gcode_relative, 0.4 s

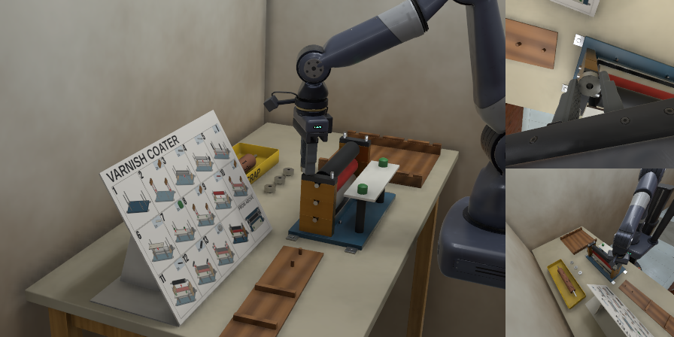R 461 148 162, 1 0 -100, 57 -82 0, 27. Base. Camera 14 1480 705, 37 -85 -37, -92 -40 2

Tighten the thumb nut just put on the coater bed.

G91 G1 X0.0 Y0.1 Z0.9 A0.0 B0.1 C-0.2 S39.9
